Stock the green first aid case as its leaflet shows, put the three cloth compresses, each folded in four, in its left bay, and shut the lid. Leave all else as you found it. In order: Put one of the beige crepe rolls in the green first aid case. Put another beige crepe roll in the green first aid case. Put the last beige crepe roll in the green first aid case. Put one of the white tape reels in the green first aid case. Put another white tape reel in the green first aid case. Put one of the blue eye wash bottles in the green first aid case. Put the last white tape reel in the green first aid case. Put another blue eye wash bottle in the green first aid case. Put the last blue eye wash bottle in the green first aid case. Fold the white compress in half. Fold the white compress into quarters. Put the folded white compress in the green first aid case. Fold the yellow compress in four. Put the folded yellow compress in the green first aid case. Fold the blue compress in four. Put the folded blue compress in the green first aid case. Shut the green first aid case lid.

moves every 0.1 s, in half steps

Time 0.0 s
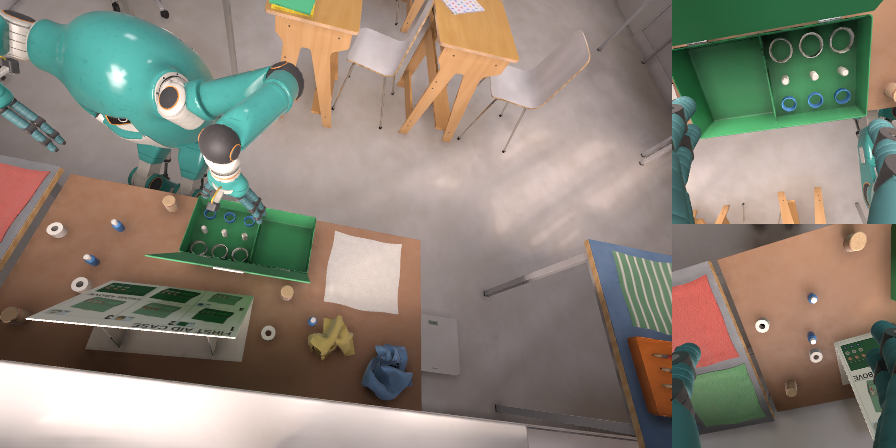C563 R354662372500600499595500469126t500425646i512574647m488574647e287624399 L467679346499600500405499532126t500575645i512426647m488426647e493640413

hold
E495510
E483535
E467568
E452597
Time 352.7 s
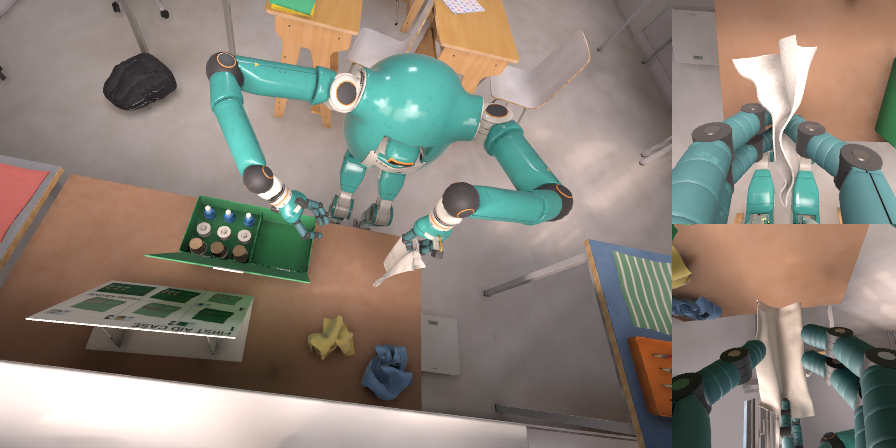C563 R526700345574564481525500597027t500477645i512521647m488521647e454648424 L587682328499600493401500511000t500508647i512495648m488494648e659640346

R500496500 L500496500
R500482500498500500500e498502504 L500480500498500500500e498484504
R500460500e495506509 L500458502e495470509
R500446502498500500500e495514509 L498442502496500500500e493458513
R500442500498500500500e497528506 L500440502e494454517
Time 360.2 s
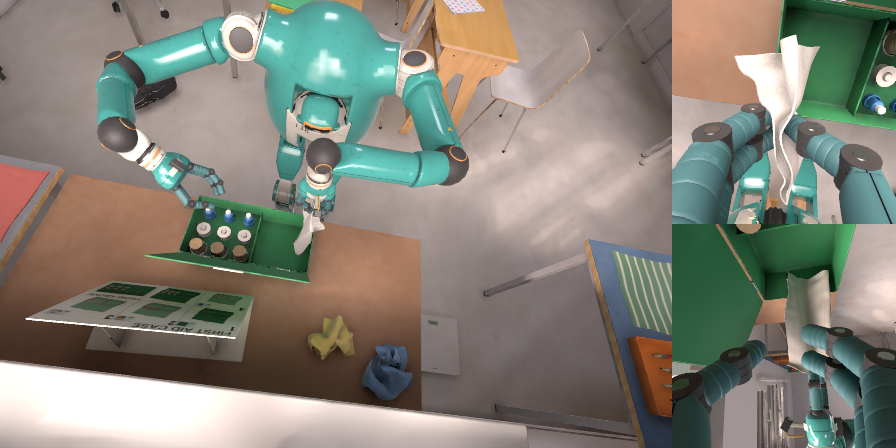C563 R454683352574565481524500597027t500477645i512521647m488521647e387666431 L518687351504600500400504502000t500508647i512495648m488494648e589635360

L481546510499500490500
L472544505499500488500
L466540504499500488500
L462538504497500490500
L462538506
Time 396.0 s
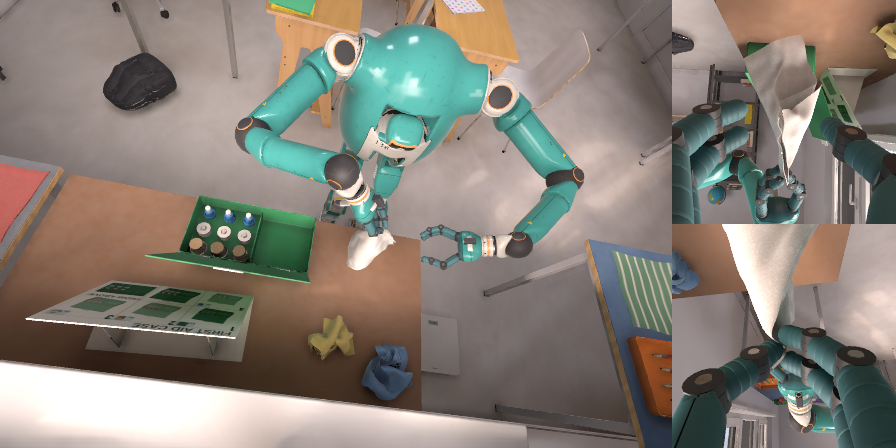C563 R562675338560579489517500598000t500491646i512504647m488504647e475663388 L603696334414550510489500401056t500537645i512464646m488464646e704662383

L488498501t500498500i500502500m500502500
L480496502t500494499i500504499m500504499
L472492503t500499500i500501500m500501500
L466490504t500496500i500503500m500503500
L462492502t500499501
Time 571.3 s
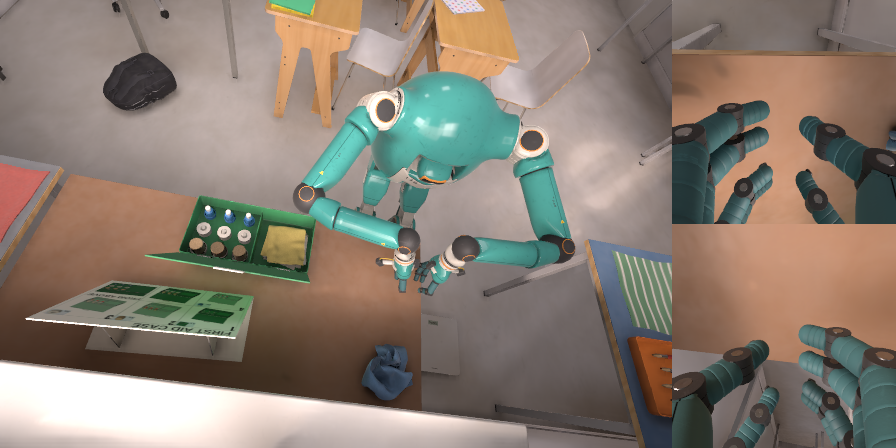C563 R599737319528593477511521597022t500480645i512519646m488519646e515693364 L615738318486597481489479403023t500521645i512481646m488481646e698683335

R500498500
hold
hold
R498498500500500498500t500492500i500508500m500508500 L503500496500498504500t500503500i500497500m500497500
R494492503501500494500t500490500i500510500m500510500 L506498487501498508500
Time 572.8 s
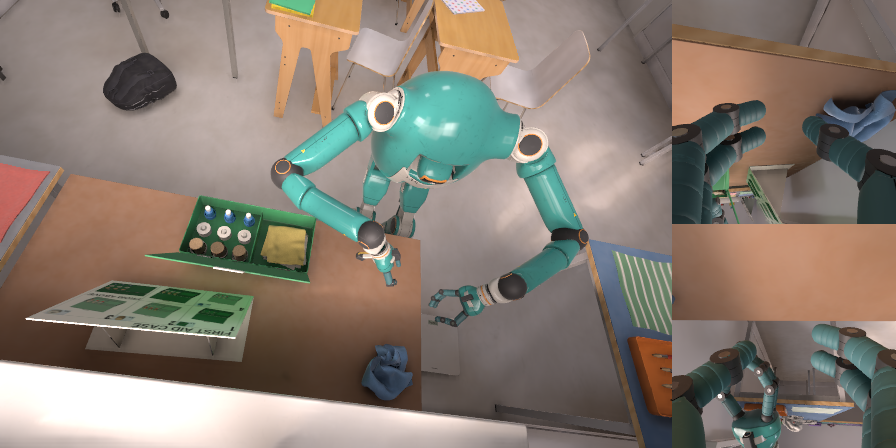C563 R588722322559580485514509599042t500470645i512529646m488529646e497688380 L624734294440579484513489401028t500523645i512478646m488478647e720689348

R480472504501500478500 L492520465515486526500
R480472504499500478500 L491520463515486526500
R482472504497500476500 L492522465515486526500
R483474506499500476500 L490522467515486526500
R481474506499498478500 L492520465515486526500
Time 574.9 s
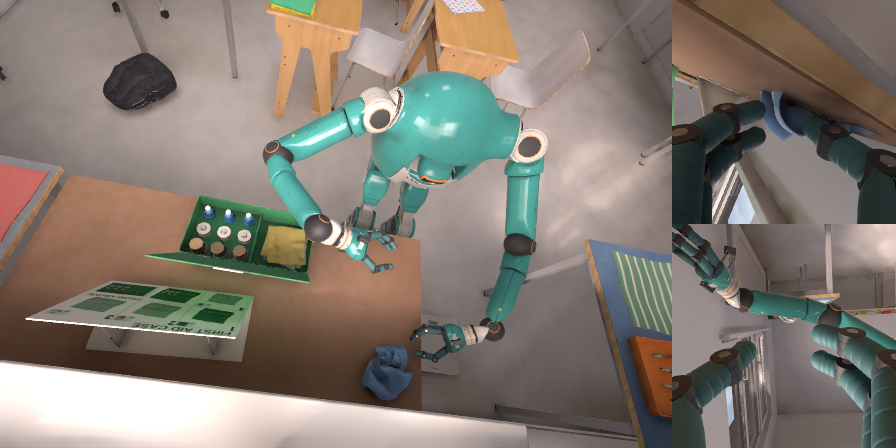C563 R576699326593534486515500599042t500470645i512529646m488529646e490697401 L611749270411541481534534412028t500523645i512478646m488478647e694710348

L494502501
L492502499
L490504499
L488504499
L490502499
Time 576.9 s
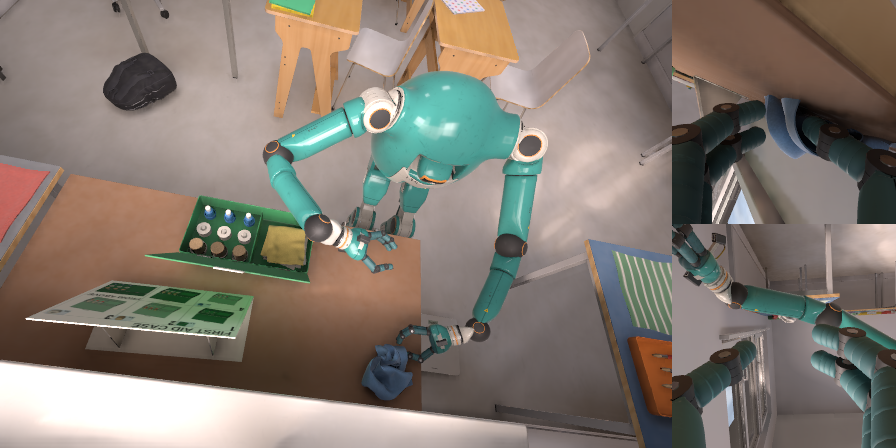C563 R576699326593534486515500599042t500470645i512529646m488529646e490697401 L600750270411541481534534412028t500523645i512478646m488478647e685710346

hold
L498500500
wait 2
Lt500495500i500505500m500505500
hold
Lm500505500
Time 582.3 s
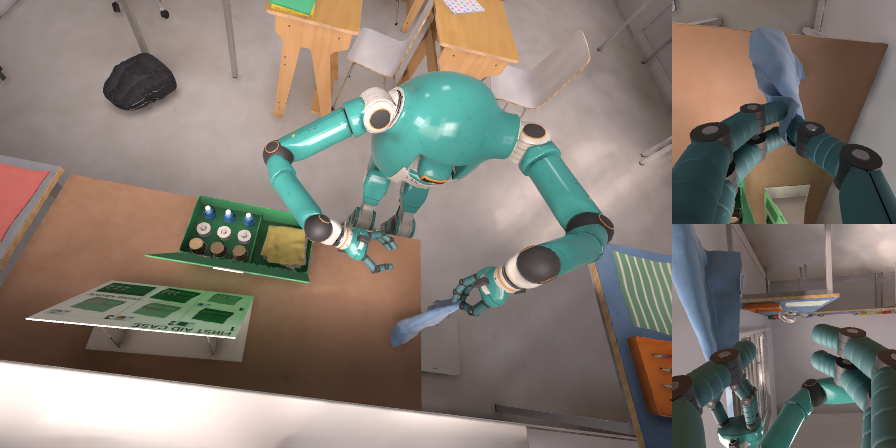C563 R576699326593534486515500599042t500470645i512529646m488529646e490697401 L614680294488599489493488401000t500507647i512495648m488496648e685644331

L517456540505502473500e475446509
Re500500500 L517456540505502473500e478432517
L517454540503500471500e477424523
L517456540503500471500e477432525
L517460540505502475500e479440525
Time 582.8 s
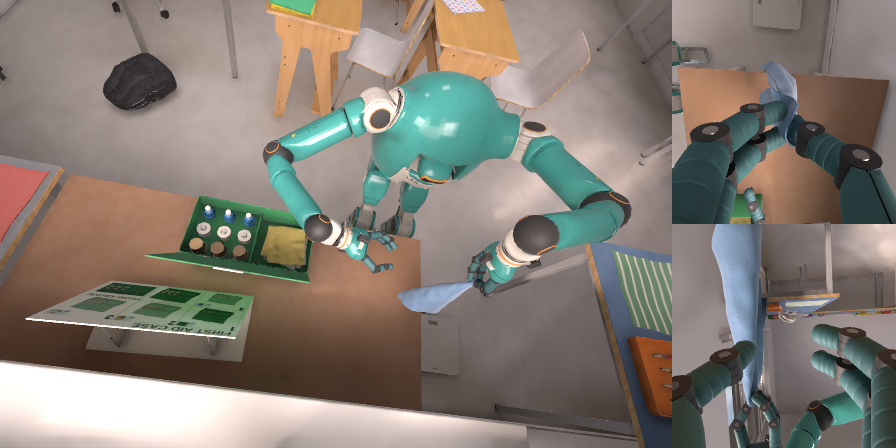C563 R576699326593534486515500599042t500470645i512529646m488529646e490697401 L619667305514599492490494401000t500507647i512495648m488496648e679626336

L516464534505502477500e479450523
L511472525502500484500e482462518
L506484515501500490500e487476512
L503494506501500494500e493492505
Le496496502
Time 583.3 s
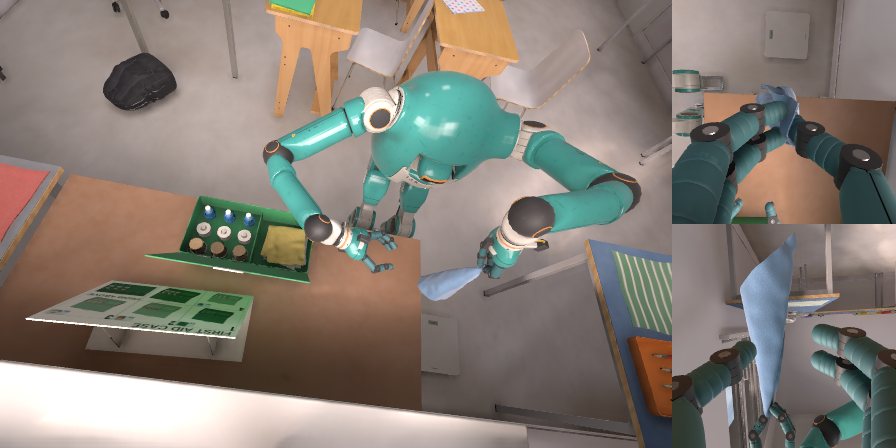C563 R576699326593534486515500599042t500470645i512529646m488529646e490697401 L622661311527596495489498401000t500507647i512495648m488496648e675618340

L500500500
L500498500
hold
hold
hold
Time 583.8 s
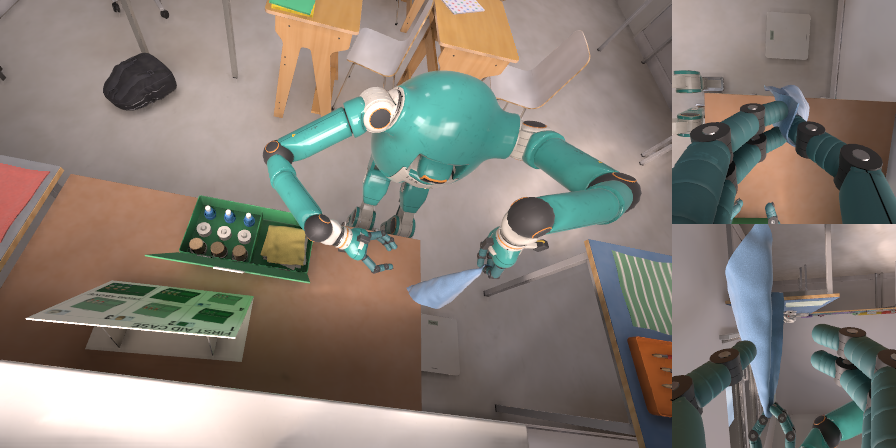C563 R576699326593534486515500599042t500470645i512529646m488529646e490697401 L622661311527596495489498401000t500507647i512495648m488496648e675617340

hold
hold
hold
hold
hold
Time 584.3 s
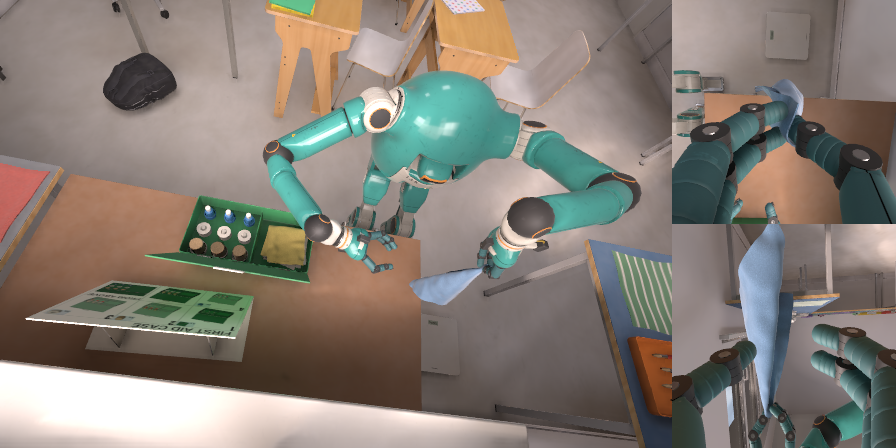C563 R576699326593534486515500599042t500470645i512529646m488529646e490697401 L622661311527596495489498401000t500507647i512495648m488496648e675617340

hold
hold
hold
hold
hold
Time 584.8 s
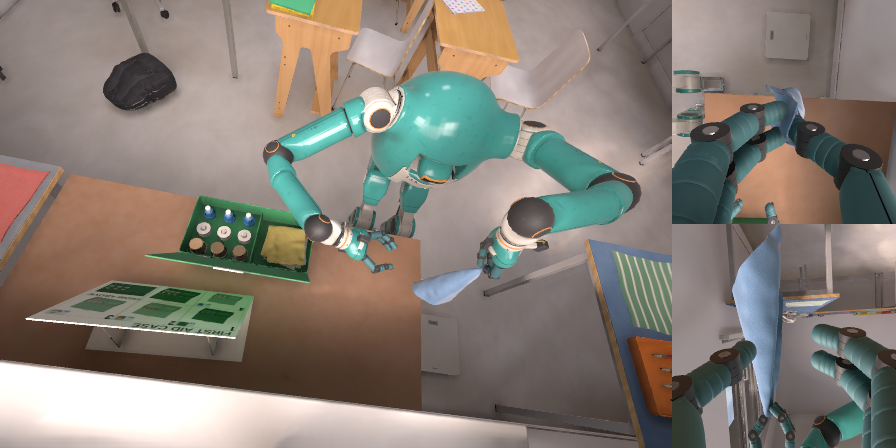C563 R576699326593534486515500599042t500470645i512529646m488529646e490697401 L622661311527596495489498401000t500507647i512495648m488496648e675617340

hold
hold
hold
hold
hold
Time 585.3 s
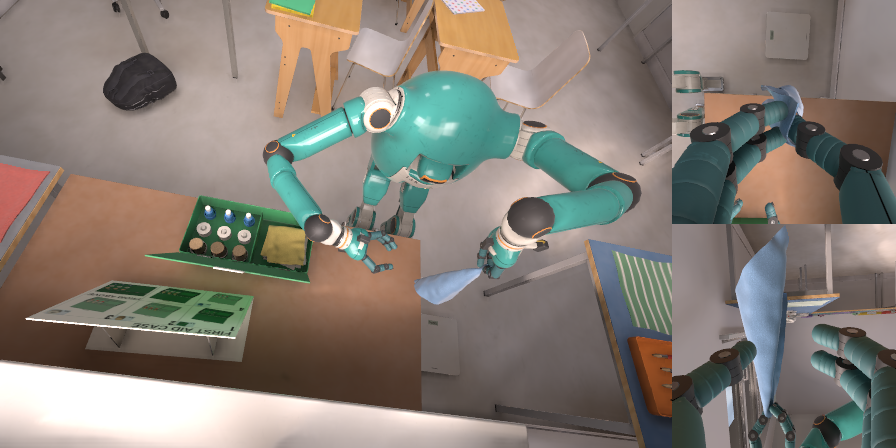C563 R576699326593534486515500599042t500470645i512529646m488529646e490697401 L622661311527596495489498401000t500507647i512495648m488496648e675617340

hold
hold
hold
hold
hold
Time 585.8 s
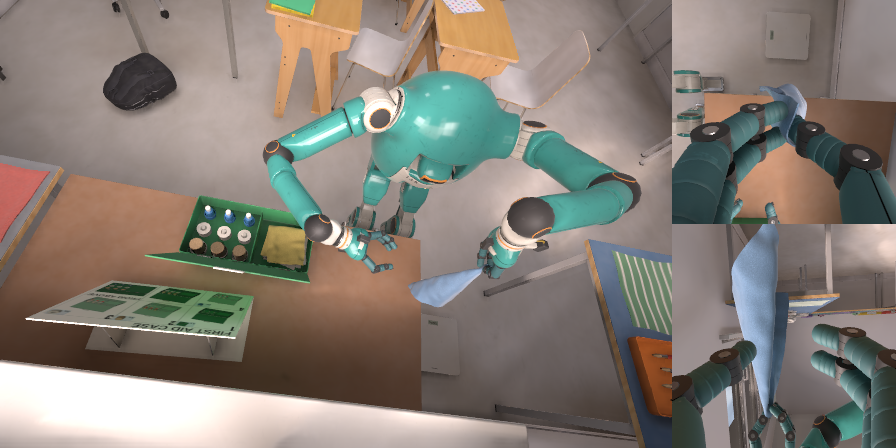C563 R576699326593534486515500599042t500470645i512529646m488529646e490697401 L622661311527596495489498401000t500507647i512495648m488496648e675617340

hold
hold
hold
hold
hold
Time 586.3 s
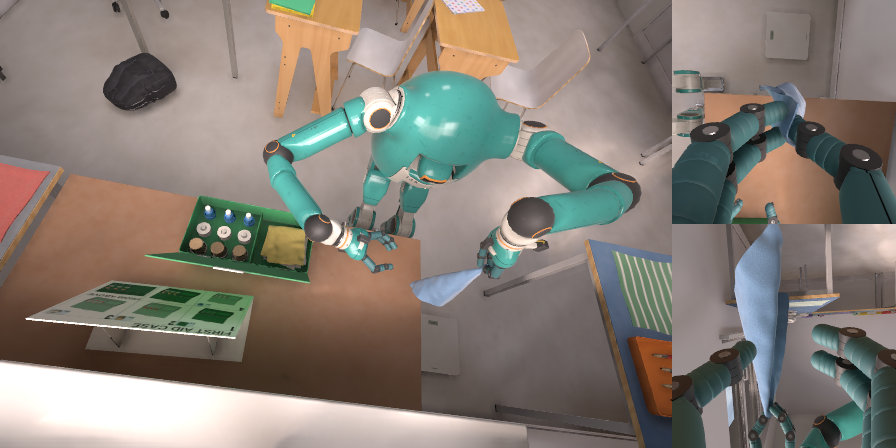C563 R576699326593534486515500599042t500470645i512529646m488529646e490697401 L622661311527596495489498401000t500507647i512495648m488496648e675617340

hold
hold
hold
hold
hold
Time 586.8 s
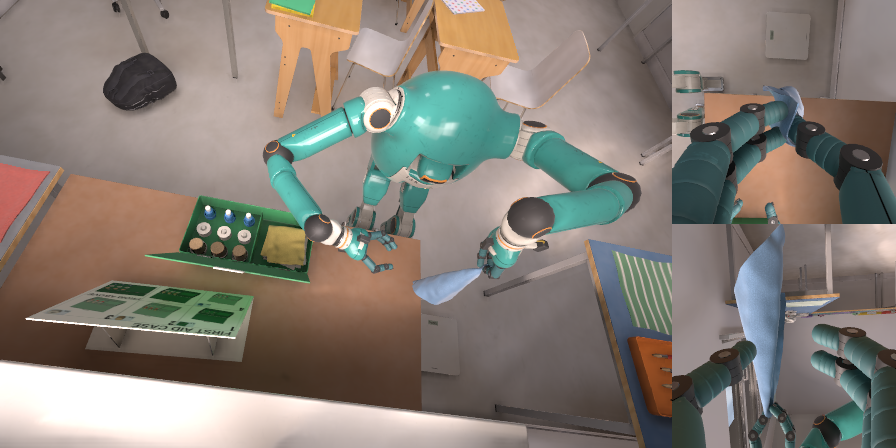C563 R576699326593534486515500599042t500470645i512529646m488529646e490697401 L622661311527596495489498401000t500507647i512495648m488496648e675617340

hold
hold
hold
hold
hold
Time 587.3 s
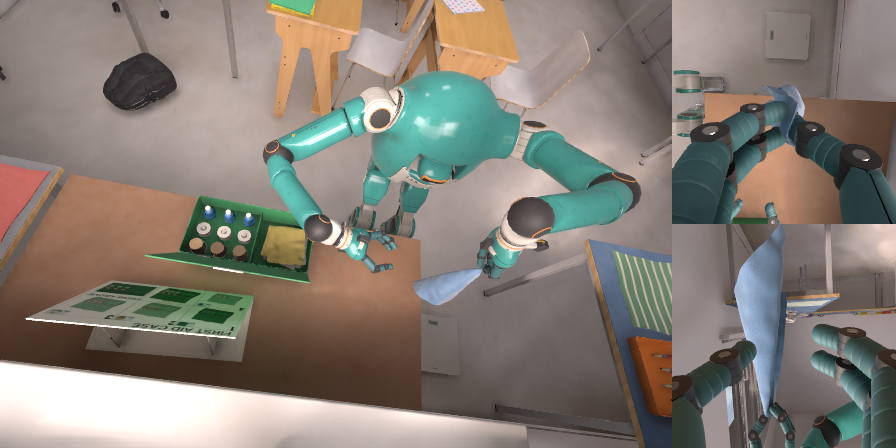C563 R576699326593534486515500599042t500470645i512529646m488529646e490697401 L622661311527596495489498401000t500507647i512495648m488496648e675617340

hold
hold
hold
hold
hold
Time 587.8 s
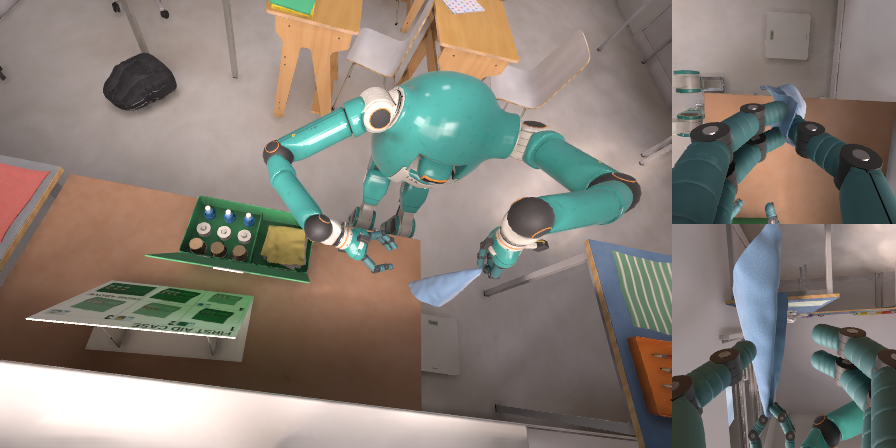C563 R576699326593534486515500599042t500470645i512529646m488529646e490697401 L622661311527596495489498401000t500507647i512495648m488496648e675617340

hold
hold
hold
hold
hold
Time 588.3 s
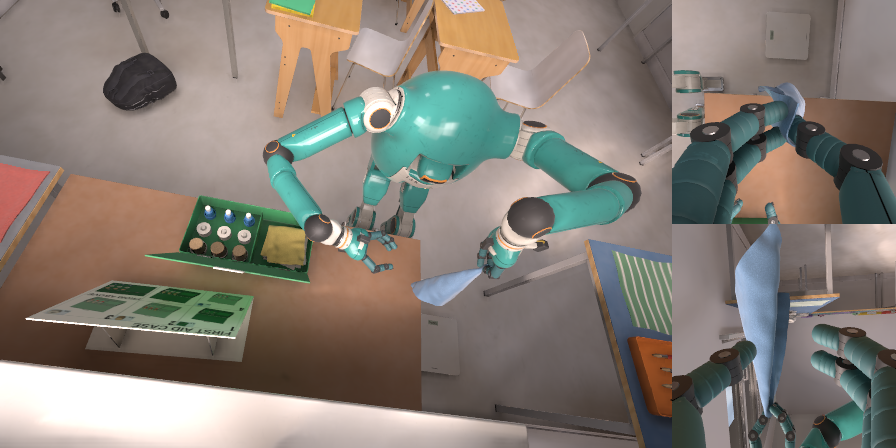C563 R576699326593534486515500599042t500470645i512529646m488529646e490697401 L622661311527596495489498401000t500507647i512495648m488496648e675617340

hold
hold
hold
hold
hold
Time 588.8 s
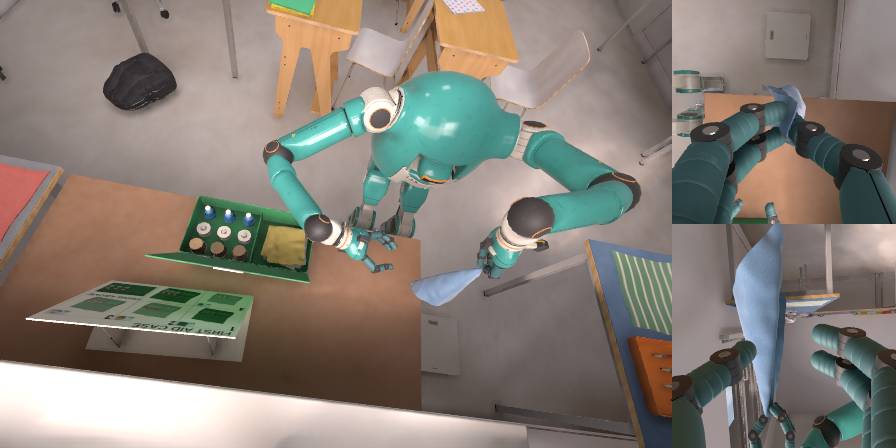C563 R576699326593534486515500599042t500470645i512529646m488529646e490697401 L622661311527596495489498401000t500507647i512495648m488496648e675617340

hold
hold
hold
hold
hold
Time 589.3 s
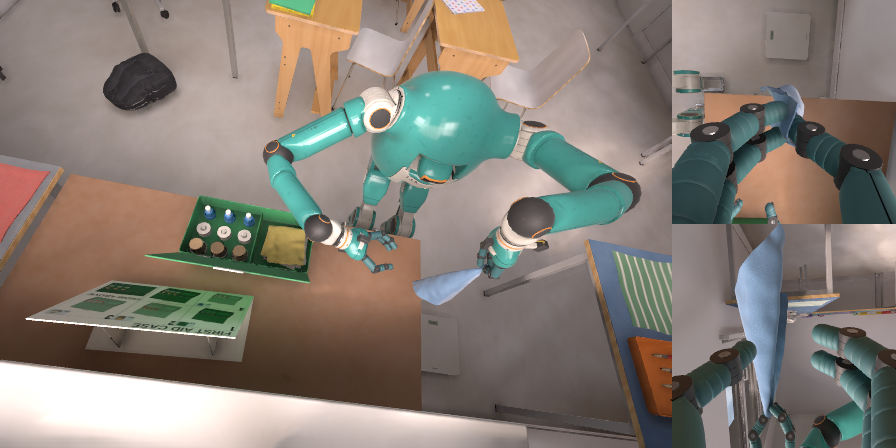C563 R576699326593534486515500599042t500470645i512529646m488529646e490697401 L622661311527596495489498401000t500507647i512495648m488496648e675617340

hold
hold
hold
hold
hold
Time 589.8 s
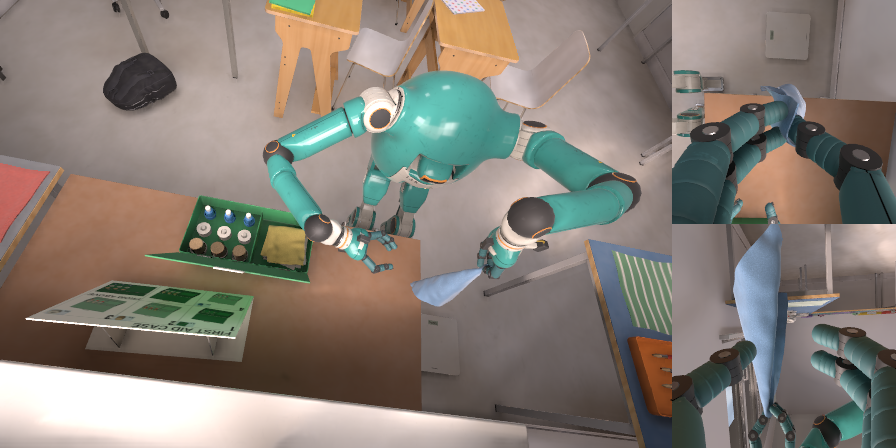C563 R576699326593534486515500599042t500470645i512529646m488529646e490697401 L622661311527596495489498401000t500507647i512495648m488496648e675617340

hold
hold
hold
hold
hold
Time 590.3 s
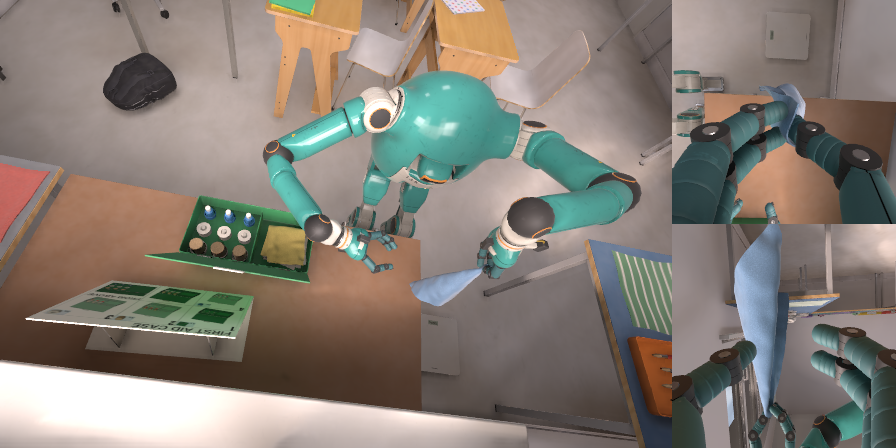C563 R576699326593534486515500599042t500470645i512529646m488529646e490697401 L622661311527596495489498401000t500507647i512495648m488496648e675617340

hold
hold
hold
hold
hold
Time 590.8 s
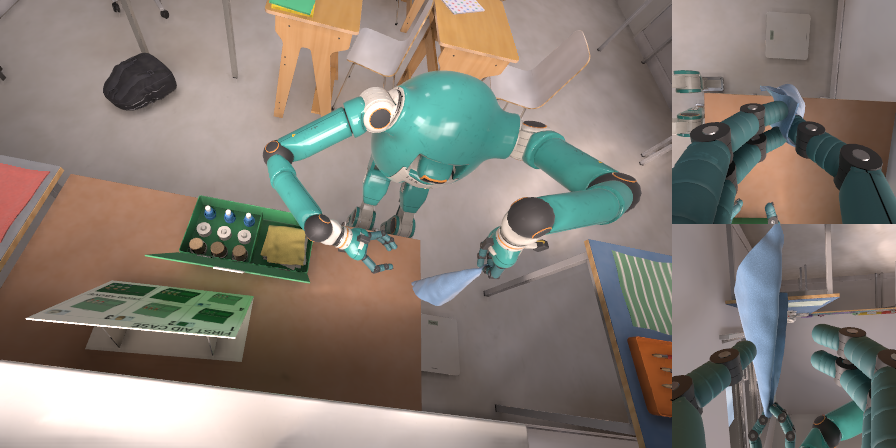C563 R576699326593534486515500599042t500470645i512529646m488529646e490697401 L622661311527596495489498401000t500507647i512495648m488496648e675617340

hold
hold
hold
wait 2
L500500500500504500500
L500500500500510500500e503490506
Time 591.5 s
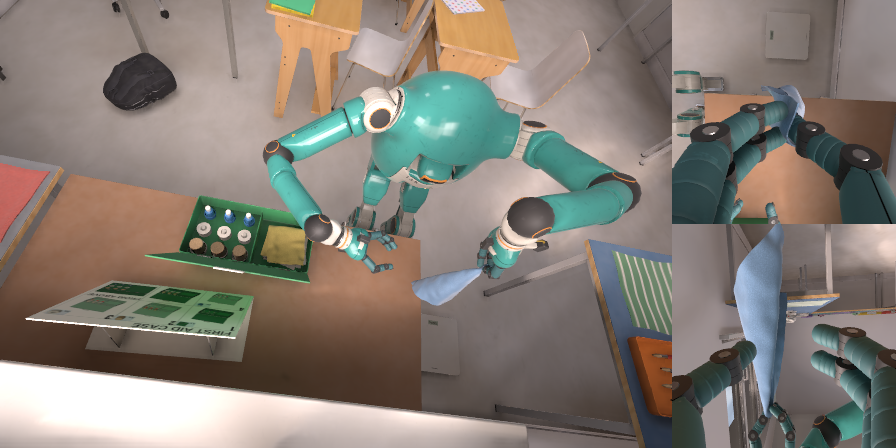C563 R576699326593534486515500599042t500470645i512529646m488529646e490697401 L622661311527596495487498401000t500507647i512495648m488496648e675617340

L500500500500518502500e505482509
L500498502500526502500e510478513
L500498502500532500500e510480513
L500498502500534500500
L498498500500534500500
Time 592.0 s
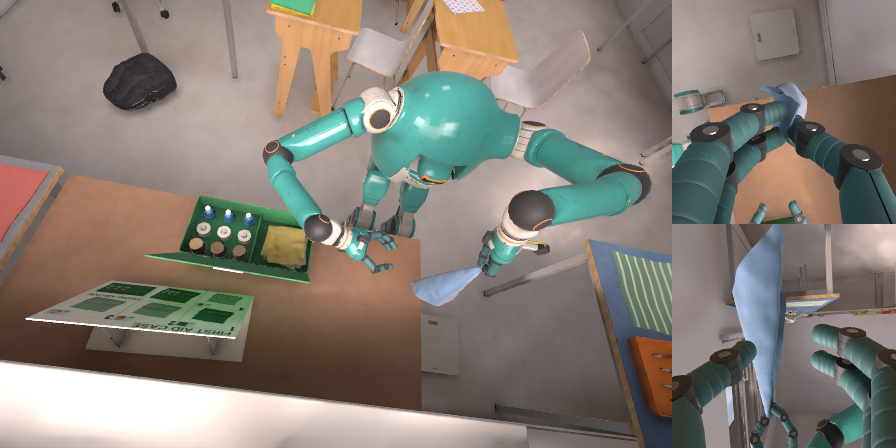C563 R576699326593534486515500599042t500470645i512529646m488529646e490697401 L622661311525596488463498407000t500507647i512495648m488496648e678613343

L500500500500534500500
L500500502502536502500
L500500502502536502500
L500500500500534500500
L500498500500534500500
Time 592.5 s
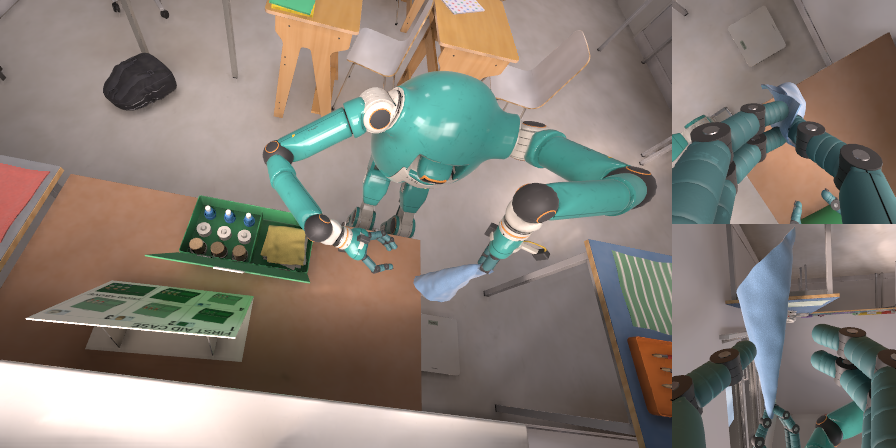C563 R576699326593534486515500599042t500470645i512529646m488529646e490697401 L622661311519596481435498424000t500507647i512495648m488496648e682614342

L500498500500534502500
L500500502500534502500e518498502
L500500500500534500500
L500500500500536500500
L500500500502536500500
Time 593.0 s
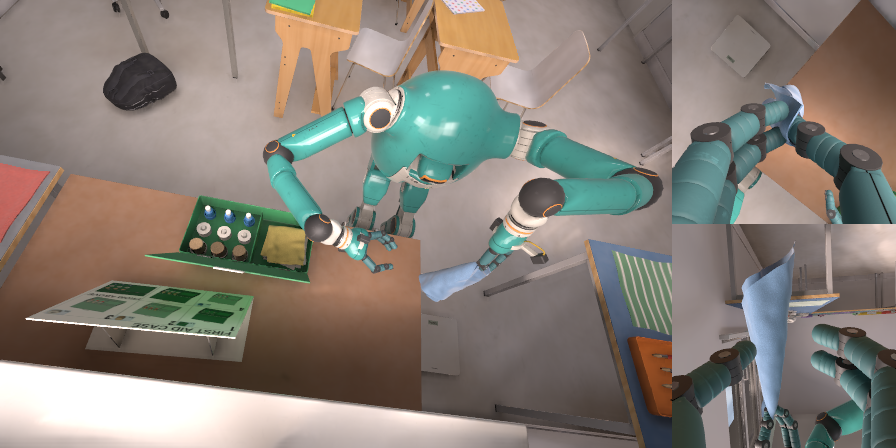C563 R576699326593534486515500599042t500470645i512529646m488529646e490697401 L622661311511597476414498450000t500507647i512495648m488496648e687614343

L500498500502534500500
L500500502500534502500
L500500502500534502500
L500498500500534500500
L500500500500536500500
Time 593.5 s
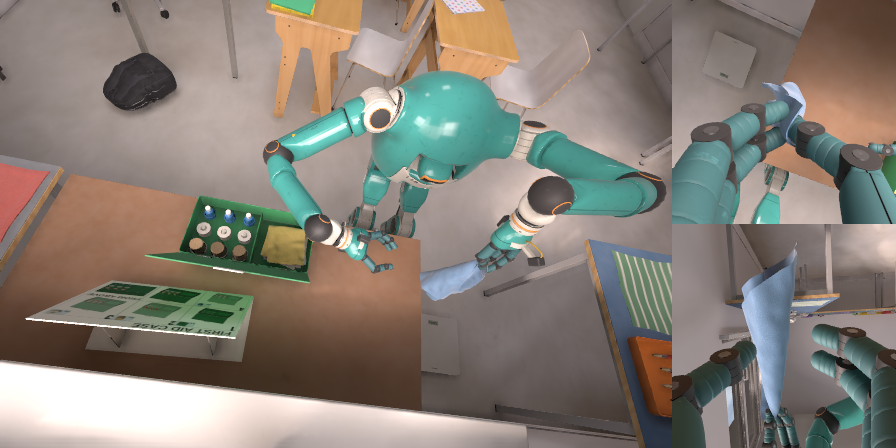C563 R576699326593534486515500599042t500470645i512529646m488529646e490697401 L622660311503597475402498480000t500507647i512495648m488496648e692617342

L500500500500536500500
L500498500500534500500
L500498502500534500500
L500500502500534500500
L500500500500534500500
